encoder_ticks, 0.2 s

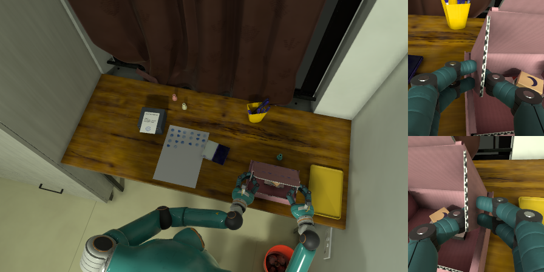R joints 2 25 30 120 61 -54 66, 477 -406 941, 92 23 -30, 23 -97 -6, 0, tips 0 -7 144, 12 7 145, -12 7 144. L joints 56 -11 -59 86 -29 -85 159, 480 -205 942, 92 -16 -37, -15 -99 5, 0, tips 0 9 146, 12 -7 146, -12 -7 145. Torso joints 473. Base. Camera 44 -156 2242, 41 13 -90, 23 -97 -4
2074,2333,2385,3410,2742,1431,2800,0,0,-7,144,12,7,145,-12,7,144,2681,1925,1375,3031,1713,1075,3853,0,0,9,146,12,-7,146,-12,-7,145,473,0,0,2048

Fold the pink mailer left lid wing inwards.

2074,2333,2384,3405,2747,1432,2794,0,0,14,131,12,-6,139,-12,-5,139,2680,1925,1374,3032,1712,1076,3853,4,0,12,145,12,-10,146,-12,-10,145,473,0,0,2048
